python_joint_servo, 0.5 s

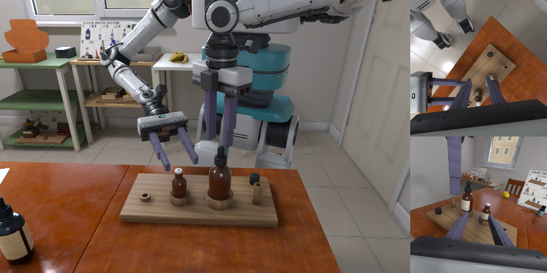R joints 25 48 -68 112 -29 -12 -108, 465 -21 82, 63 73 -26, 76 -65 0, 60. L joints 103 22 -108 101 -81 75 53, 433 65 149, 1 0 -100, 37 93 0, 42. Torso joints 358. Base. Camera 974 274 446, -81 -37 -45, -41 91 0
right.servo_j([0.436, 0.833, -1.188, 1.963, -0.501, -0.216, -1.878])
right.gripper.move(0.060)
left.servo_j([1.791, 0.391, -1.883, 1.759, -1.418, 1.311, 0.933])
left.gripper.move(0.042)
torso.move(0.358)
base.move(0.000, 0.000, 0.000)

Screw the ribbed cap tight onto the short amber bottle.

right.servo_j([0.438, 0.835, -1.190, 1.966, -0.499, -0.220, -1.879])
left.servo_j([1.735, 0.606, -2.052, 1.977, -1.597, 1.164, 1.597])
